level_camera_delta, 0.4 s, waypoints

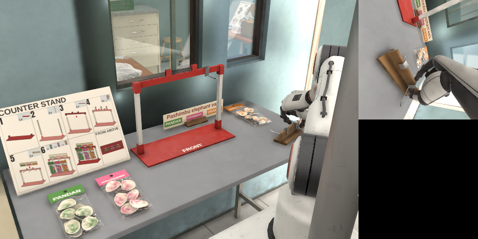R 520 669 1375, 35 82 45, -78 -1 63, 12, tips 30 38 177, 30 94 178, 8 50 102, -13 47 96, -28 48 87. Base. Camera 722, 0 43 90, 100 1 0

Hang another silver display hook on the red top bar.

R499500500500500500491t499511500i501494500m500500501r500500499l501500501 B500500500
